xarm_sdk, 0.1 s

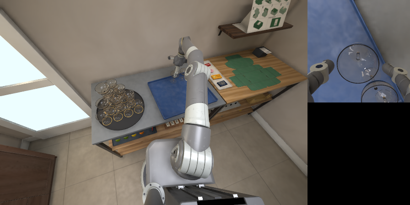R 826 -101 131, 2 9 -100, 97 -25 0, 94, tips 0 -60 176, 30 123 158, 0 57 178, -30 120 161. Camera 10 153 859, 55 -3 -84, -5 -100 0
arm.set_servo_cartesian([825.9, -101.3, 131.3, 179.9, -5.2, 75.5])
arm.set_gripper_position(522)
arm.move_thumb(0.0, -60.1, 176.2)
arm.move_index(30.3, 123.4, 158.2)
arm.move_middle(0.0, 56.8, 178.2)
arm.move_ring(-30.3, 120.2, 160.9)

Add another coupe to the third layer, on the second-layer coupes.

arm.set_servo_cartesian([826.1, -101.3, 114.2, 179.9, -5.2, 75.5])
arm.set_gripper_position(410)
arm.move_thumb(0.0, -50.4, 176.2)
arm.move_index(30.3, 124.3, 156.4)
arm.move_middle(0.0, 44.8, 178.2)
arm.move_ring(-30.3, 124.8, 156.8)
